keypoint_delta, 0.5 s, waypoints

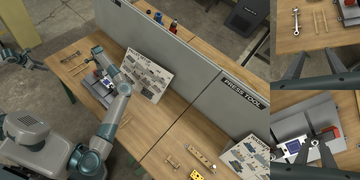R -164 1122 782, 0 100 0, -29 0 96, 28. L -571 1058 774, 38 85 37, 71 0 -71, 60. Base. Camera 1239, 9 86 50, 99 -10 0

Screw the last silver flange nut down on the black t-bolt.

R500500500535499544466500456 L500500500 B500500500
